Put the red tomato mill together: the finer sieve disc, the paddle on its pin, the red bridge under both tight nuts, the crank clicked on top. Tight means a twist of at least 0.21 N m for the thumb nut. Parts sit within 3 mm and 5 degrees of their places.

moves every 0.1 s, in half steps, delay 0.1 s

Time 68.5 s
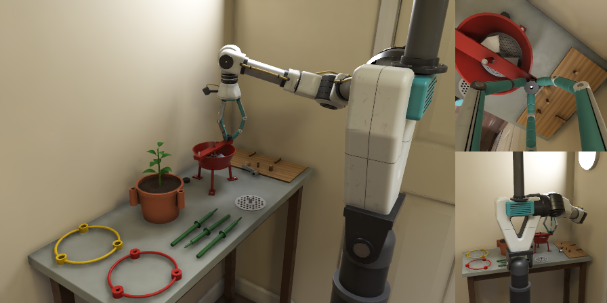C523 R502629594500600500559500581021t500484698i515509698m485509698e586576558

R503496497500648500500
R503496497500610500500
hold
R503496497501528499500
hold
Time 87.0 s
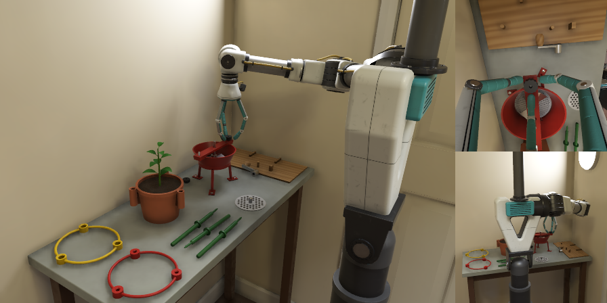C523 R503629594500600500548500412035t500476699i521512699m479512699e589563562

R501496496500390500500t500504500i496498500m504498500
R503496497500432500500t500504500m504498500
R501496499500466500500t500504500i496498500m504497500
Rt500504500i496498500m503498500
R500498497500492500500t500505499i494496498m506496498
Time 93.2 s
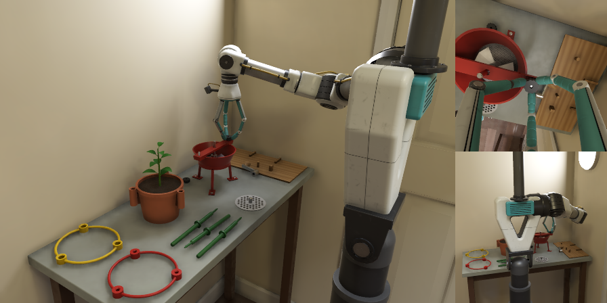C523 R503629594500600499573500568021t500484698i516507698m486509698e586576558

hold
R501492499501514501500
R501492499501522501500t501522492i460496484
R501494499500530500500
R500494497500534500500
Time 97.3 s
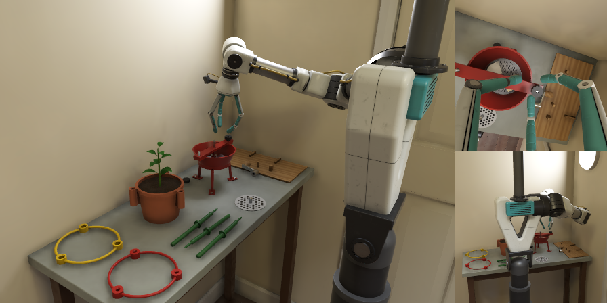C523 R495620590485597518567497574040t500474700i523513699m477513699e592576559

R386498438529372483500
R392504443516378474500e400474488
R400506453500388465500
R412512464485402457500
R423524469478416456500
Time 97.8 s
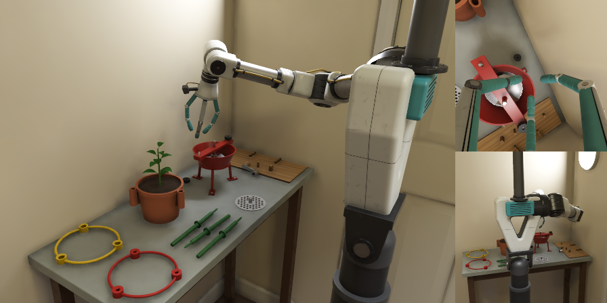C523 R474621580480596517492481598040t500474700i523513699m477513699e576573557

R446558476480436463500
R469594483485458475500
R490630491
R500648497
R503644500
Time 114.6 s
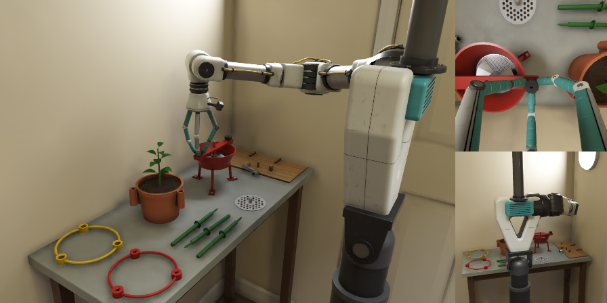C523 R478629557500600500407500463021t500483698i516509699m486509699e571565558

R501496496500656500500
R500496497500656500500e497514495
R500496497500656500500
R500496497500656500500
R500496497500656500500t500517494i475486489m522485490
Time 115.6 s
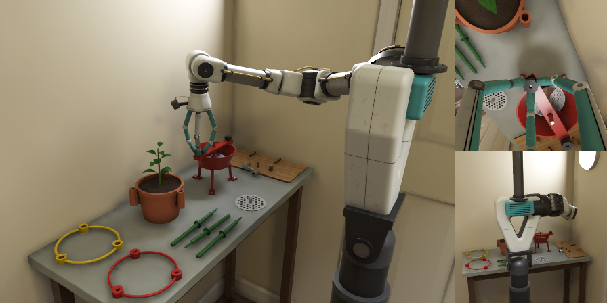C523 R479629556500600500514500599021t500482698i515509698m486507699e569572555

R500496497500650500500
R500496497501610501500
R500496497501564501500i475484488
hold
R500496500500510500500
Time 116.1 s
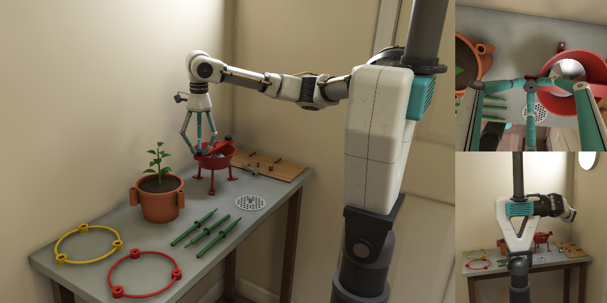C523 R479629556500600500584500554021t500483698i514509698m486507699e569576554

hold
hold
Ri475483488m526486488
Rt500516495i481487492m520489492
R500496497501502501500t500505499i493496498m507496498
R500496497501496501500t500499500i500501500m499500500
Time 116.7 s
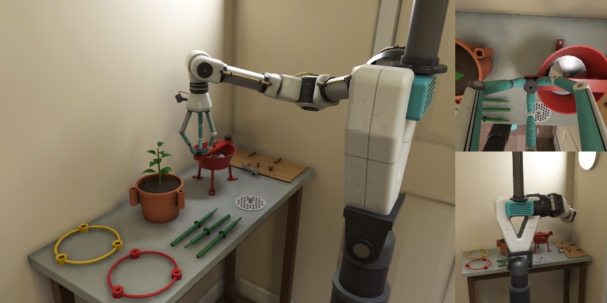C523 R479629556500600500587500550021t500482698i515509698m485507699e568576554

R501496499500456500500t500499500i501501500m499500500
R501496499500410500500t500498500i501501500m499500500
R501496499500372500500t500498500i502500500m499501500
R500498497500354500500t500498500i502500500e506474511
R500496497500348500500m500502499
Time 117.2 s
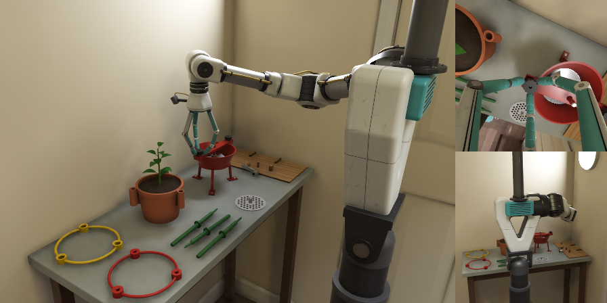C523 R479629557500600500557500582028t500479698i517510699m482509699e569575554

R501498496501346499500i502501500m497502500
R503498497500346500500t500499500i502501500m497502500
R503498497500346500500i502501500
R501498499500346500500t500498501m499501501e506478508
R500496497500344500500i501501500m499501500
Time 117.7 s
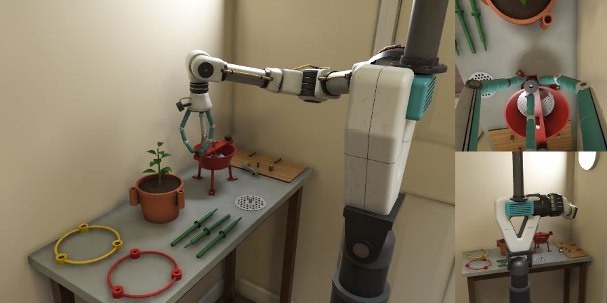C523 R479629557500600500459500591033t500477699i520512699m480511699e570571556

R500496497500344500500
R501496496500344500500
R500498497500344500500
R500496497500344500500e503482505
R501498496500344500500
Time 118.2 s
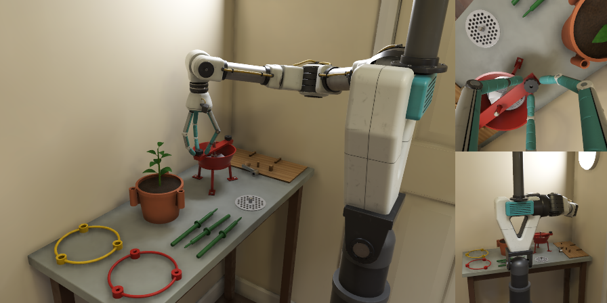C523 R478629557500600500401500510036t500476699i521512699m479512699e570567557

R503498497500346500500
R500496497501346501500
R501498496501346501500
R501496496503344500500e503480505
R501496496501344499500
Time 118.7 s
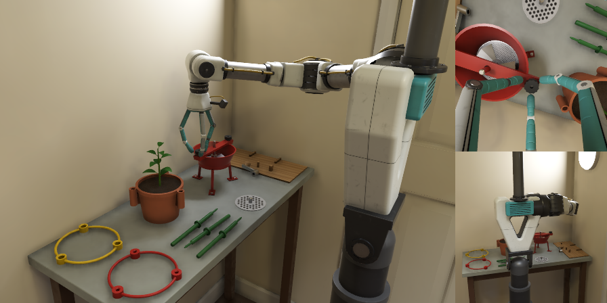C523 R478629557499600500440500420036t500476699i521512699m479512699e571564558

R500496497501344499500
R500498497500344500500
R500498497500344500500
R503498497500344500500
R503498497500346500500
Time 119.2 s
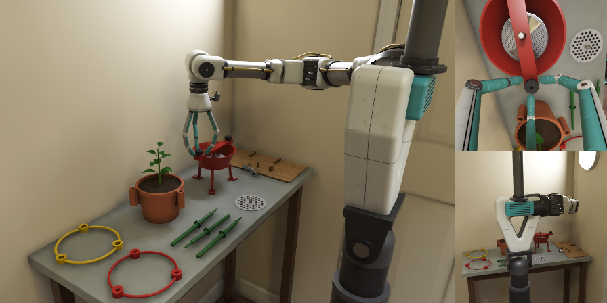C523 R478629556500600500540500408036t500476699i521512699m479512699e571561559

R501496499500352500500t500503500i499499500m502499500e500486503
R501496499500388500500t500505500i497498500m504498500
R501496499501432501500t500505500
R501498496501466501500t500504500i497498500m504498500
R501498496501484501500i497498500
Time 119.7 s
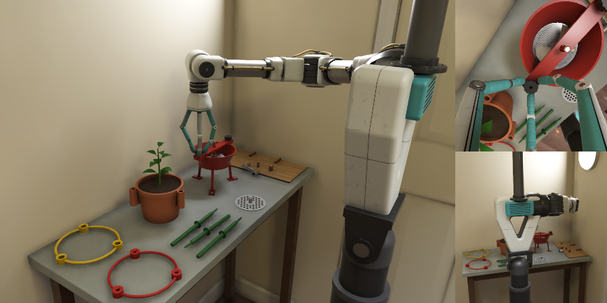C523 R479629557500600500593500463028t500481700i518511699m482510699e571559559

Rt500509497i489494497m512494496
Rt500517493i481489492m521488491
Rt500515494i484490493m519490492
Rt500513496i487491495m516490494
Rt500513496i486491494m517489493
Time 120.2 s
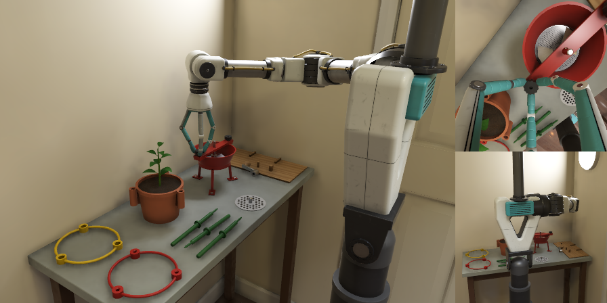C523 R478629557499600500595501467022t500483698i514509698m484509699e571559559

Rt500515496i484490494m518488493
Ri484491494m518489493
hold
Rt500514495i485491494m517489493
R501496496t500513496i486492495m516490494
hold
Rt500512496i487492495m515490494
Ri488492495
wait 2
R501496496500546500500i487492495
R501496496500592500500
R501496496500632500500
R501496496500648500500i486494495m514488494e499508499
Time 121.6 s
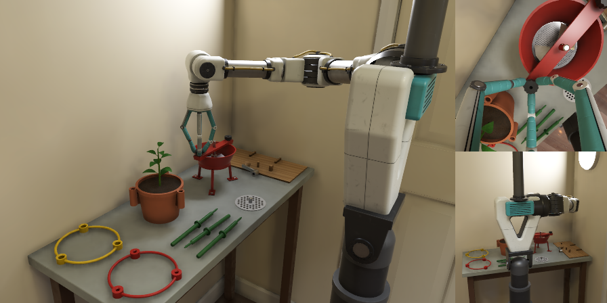C523 R479629556499600500587501451022t500483699i515507698m485510698e571560559

R501496496500654500500
R501496496500654500500
R501496496499656501500
R500496497499656501500
R500496497500656500500e498514496
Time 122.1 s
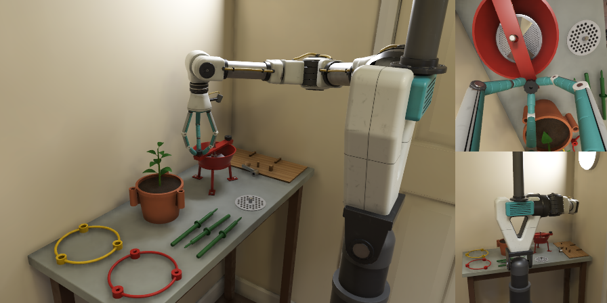C523 R479629556500600500506500400022t500483699i515508698m484509699e571562559

R500496497500656500500
R500496497500656500500
R500496497500656500500i485494495m514487494e500510497
R500496497500656500500
R500496497500656500500
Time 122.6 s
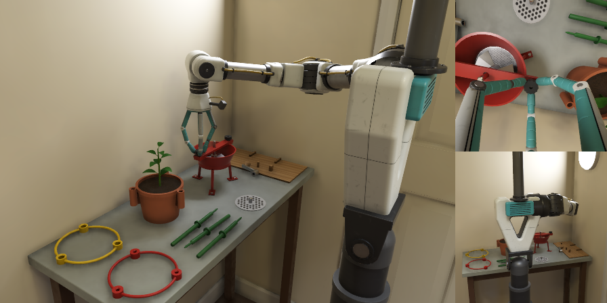C523 R479629556500600500417500445022t500483699i515508698m484509699e570565558

R500496497500656500500
R501496499500656500500
R501496499501656501500e501516496
R501496499501656501500
R501496499501656501500
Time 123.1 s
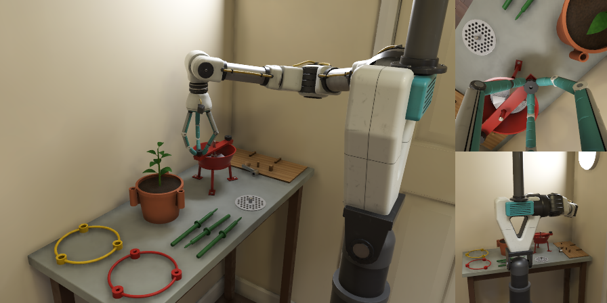C523 R478629556500600500410500544022t500483699i514509698m484509699e570568557

R501496499500656500500
R503496497500656500500e500516494
R503496497500656500500t500515495i484491493m516486493
R503496497500656500500t500517494i481490492m519485491
R503496497500656500500t500519493i478489491m521483490
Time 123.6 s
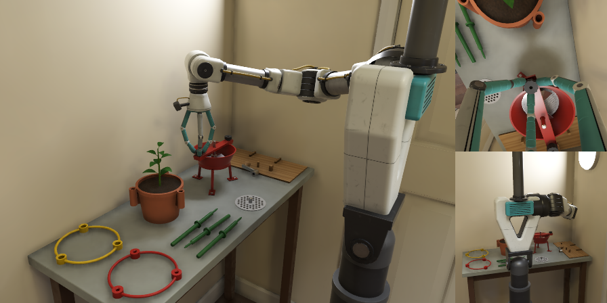C523 R478629556500600500493500600022t500483699i514508698m484509699e569571556

R503496497500658500500
R503496497501650501500i478488490m522482489e498520493
R504496496501610501500i478488490m523482489
R503494494500564500500t500519493
R501494496500528500500t500521493i477488490m524482489
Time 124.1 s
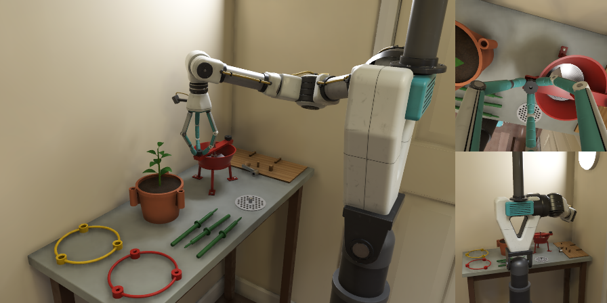C523 R478629556500600500580500560021t500483698i514508698m484508698e569576554

Ri476488490
hold
hold
R503496494500502500500t500515495i482491493m518486492
R503496494500496500500t500505499i494497498m506495498
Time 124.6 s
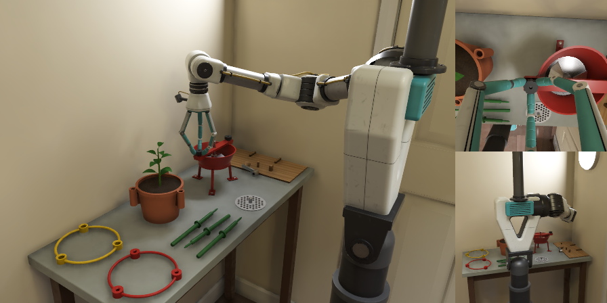C523 R478629557500600500587500550021t500483698i514508698m484508698e569576554

R503496494500458500500t500499500i501500500m499500500
R501496496500412500500t500499500i501501500m499501500
R501496496500372500500t500499500i501501500m498501500
R501496496500354500500t500498500i501500500m498501500e505476510
R500496497500348500500i502499500m498501500
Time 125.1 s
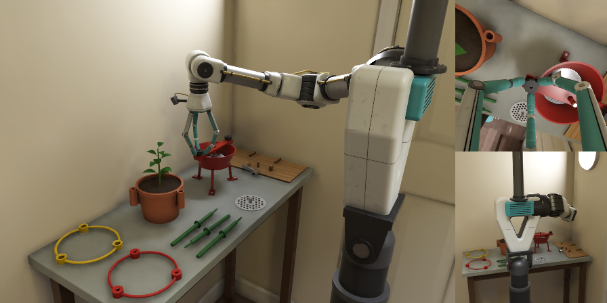C523 R478629556500600500557500582027t500481699i516511699m482510699e569575554

R501498499500346500500
R501498499500346500500
R501498499500344500500i501501500e506478508
R501498496501344501500t500498500i502501500m499501500
R500496497501344501500i502502500
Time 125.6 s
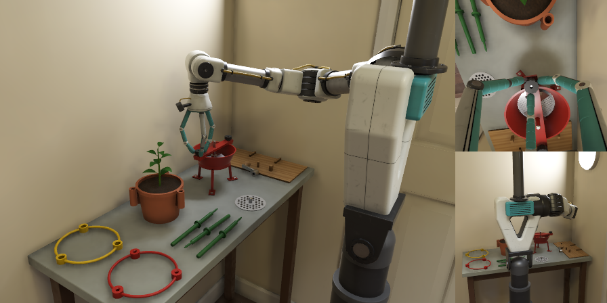C523 R479629556500600500459500591030t500479699i518510699m481510699e570570556

R501496496500344500500i502501501m499501501
R501496499501346499500t500499501i501501501m499501501
R501496499501346499500e502478507
R500496497500346500500t500499500
R501498496500344500500
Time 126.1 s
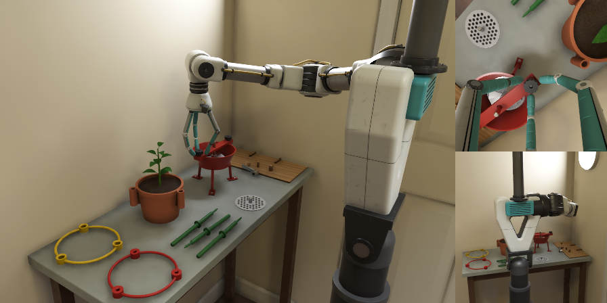C523 R478629556500600500401500511035t500476700i521512700m479512700e570567557

R501496496500344500500
R501498496500344500500
R501496496501344499500
R500498497501344499500e500484503
R501498499500344500500
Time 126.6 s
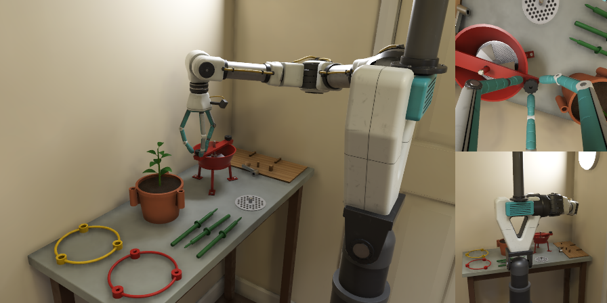C523 R479629556500600500441500419036t500476699i521512700m479512700e570564558

R501498499500344500500
R501498499500346500500
R500496497501346501500
R500496497501346501500e502486504
R501496496500344500500
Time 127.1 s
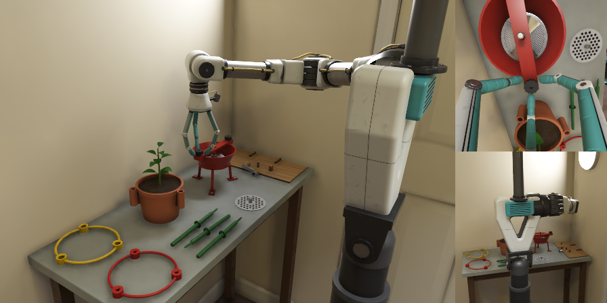C523 R478629556500600500539500408036t500476699i521512700m479512700e571562559

R503498497500352500500t500502500i497498500m503499500
R501496496500388500500t500504500i495497500m505497500
R500498497500432500500t500504500
R501496496500466500500t500504500i497498500m503498500
R500498497500484500500t500503499i495497498m504498498
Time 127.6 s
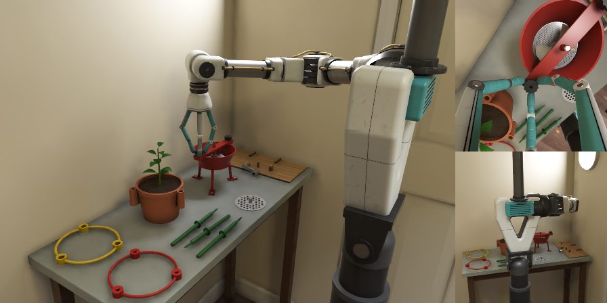C523 R479629556500600500593500463027t500480699i517510700m483509700e571560559

Rt500509497i487492495m513493495
Rt500512496i482489493m517491493
hold
Rt500512496i482488493m518491493
Ri483488493
hold
Ri483487493
hold
Ri483486492m518491493
hold
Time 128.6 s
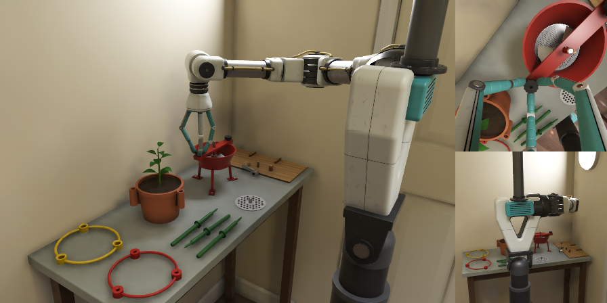C523 R479629556500600500594500467022t500483698i515510699m485508699e571560559

hold
R501496499501546501500
R501496499501592501500
R500496500501630501500t500513495i480486491m520489492e499506499
R500496500500646500500t500516495i476485490m521487491
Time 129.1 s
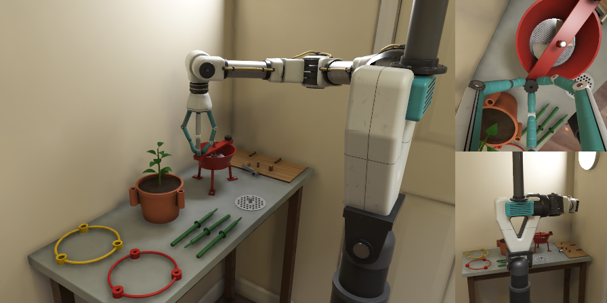C523 R478629556500600500583500444022t500482698i516508699m486509698e571560559

R500496500500652500500t500518494i473484488m524485489
R501496499500656500500t500520493i471482486m527483487
R501496499500656500500e501508499
R501496499500656500500m526483488
R501496499500656500500
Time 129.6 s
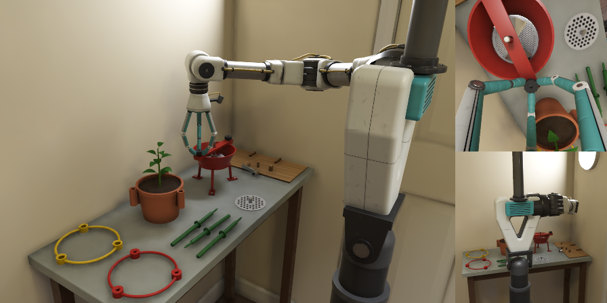C523 R478629556500600500495500400021t500483698i515509699m487508698e571562558

R501496499500656500500
R501496499500656500500
R503496497500656500500
R503496497500656500500t500519494i472483487m524484489e500512497
R503496497500656500500t500512497i480488492m516489494
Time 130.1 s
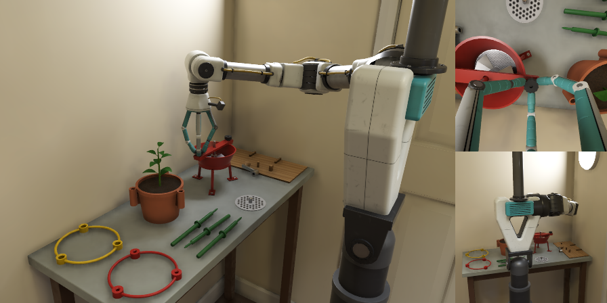C523 R478629556500600500411500454021t500483698i515509699m487508698e570565558

R503496497500656500500t500513496i479487491m517488493
R501496496500658500500
R501496496500658500500t500515495i477486490m520487491
R501496496500656500500t500513496i480488492m517489493e497516495
R501496496500656500500t500512497i482489493m515490494
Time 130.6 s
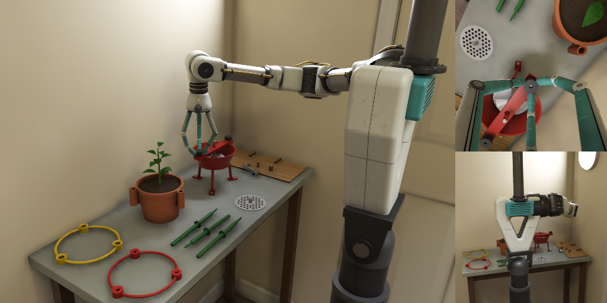C523 R478629557500600500416500554021t500482698i515509699m486508699e570568557

R501496496501656501500
R501496496501656501500
R501496496500656500500t500512496i483489493m514490494e498518493
R500496497500656500500
R500496497500656500500t500511497i484490494m513491495
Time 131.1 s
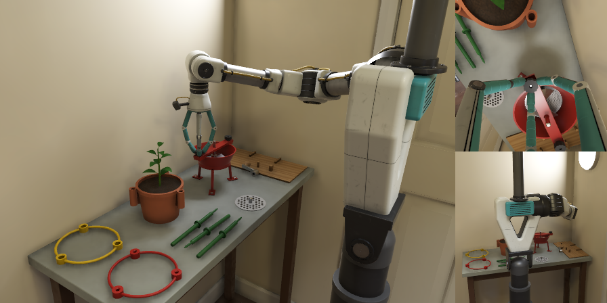C523 R479629557500600500504500600022t500482698i515509699m486508699e570572556

R498496496501656501500
R498496496501648501500t500513495i481488492m516489493e498520493
R500496497501610501500t500515495i479487491m519488492
R500496497500566500500t500516494i478486490m521487491
Rt500518494i476484489m523486490
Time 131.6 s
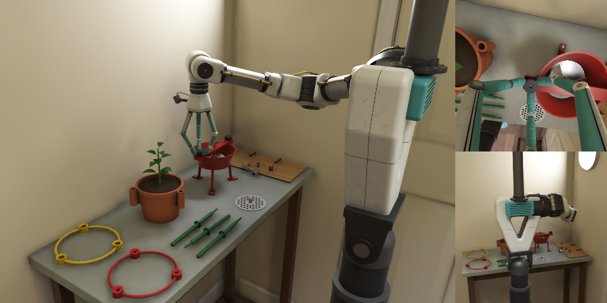C523 R479629556500600500582500557022t500482698i515509699m486508699e569575554

Ri475484489m523485490
Ri475484488m524485489
hold
Rt500514496i481488492m518489493
R499496499501502501500t500505499i493496498m506496498
R499496499501496501500t500499500i501500500m499500500
R500496497501458501500t500499500i501500500m499500500
R500496497500412500500t500498500i502500500m499500500
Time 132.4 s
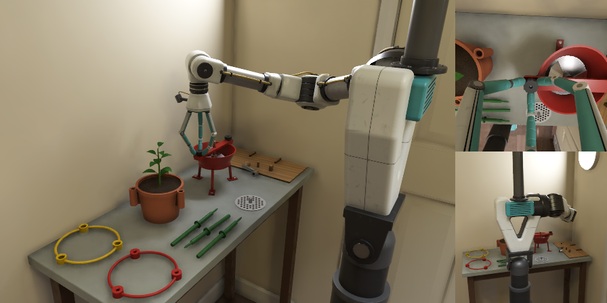C523 R479629556500600500587500550024t500481698i515510699m484509699e568576554

R500498497500374500500t500498500i502501500m499501500
R500498497500356500500t500497500i502501500e505476510
R501498499500350500500t500500499m500502499
R501498499500348500500t500501500
R503496497501346499500t500501500
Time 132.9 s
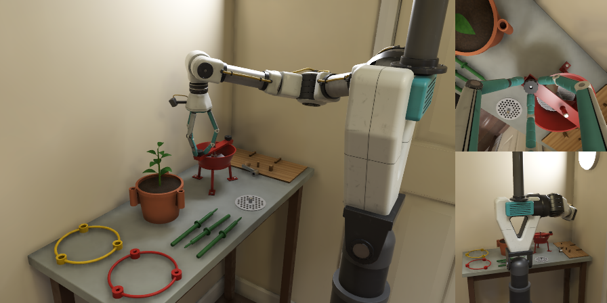C523 R478629556500600500530500595030t500478698i518511699m482510699e569573555

R503498497501346499500t500499501i502501500m498501501
R501498496500346500500e503478508
R500496497500346500500t500498501m498501501
R501496496500346500500m499501500
R501496499500346500500t500498500i501500500
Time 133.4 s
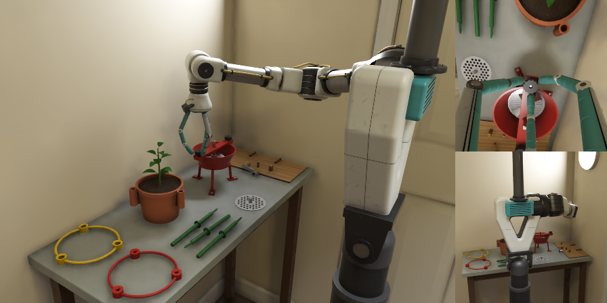C523 R478629556500600500434500575033t500478699i520512699m480511700e570569557

R501496499500346500500
R503498497501346499500t500499500e502484504
R501498496501346499500
R500498497500346500500
R500498497500346500500
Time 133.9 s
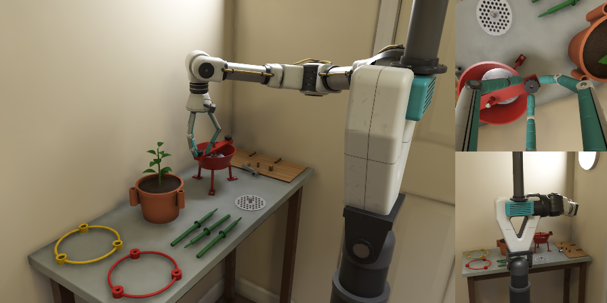C523 R479629556500600500402500482035t500476699i521512699m479512700e570566558

R500498497500346500500e503480505
R501496496500346500500
R501496496500346500500
R501496496500346500500
R501498499501346501500
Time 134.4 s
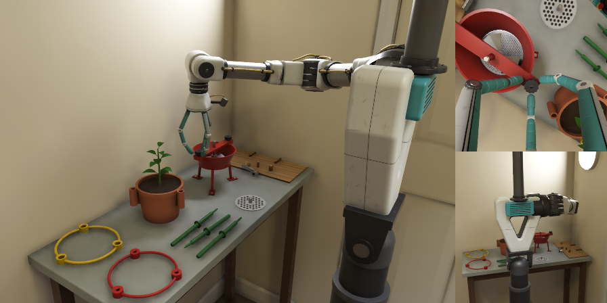C523 R478629556500600500465500406036t500476699i521512699m479512700e570562558

R501496499501346501500
R503498497501346501500
R501498496501346499500e499488501
R501498496501346499500
R500496497501346499500
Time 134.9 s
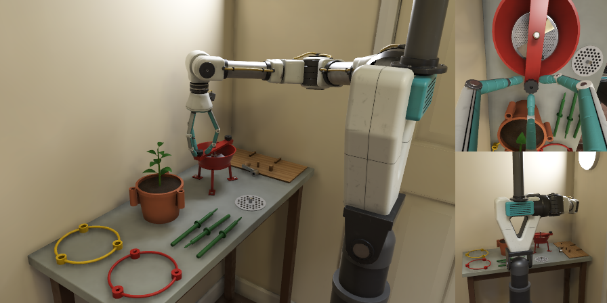C523 R479629556500600500562500422036t500476699i521512699m479512700e571561559

R500496497500352500500t500502500i498499500m503499500
R500496497500388500500t500504500i496498500m504498500
R500498497500432500500t500504500i496498500m504498500
R501498499500466500500t500504500i496498500m504497500
Rt500504500i496498500
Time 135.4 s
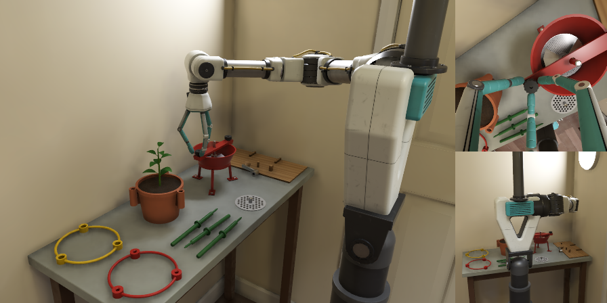C523 R478629556500600500600500497028t500479699i518510699m483510700e570559559

R501498499500492500500t500502499i496498498m505498498
Rt500509496i486492494m515492494
Rt500516494i479487491m523488490
Rt500516494i479487491m524487490
Ri478488491m524488490
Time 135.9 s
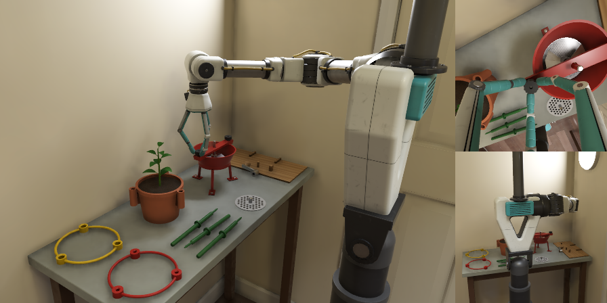C523 R478629556500600500600500504021t500483698i515508698m484508699e570559559

hold
R501496496501508501500t500515495e506494503
R501496496501546501500m525488490
R503496497501592501500
R501496499500628500500
R501496499500646500500
R501496499500652500500e501506499
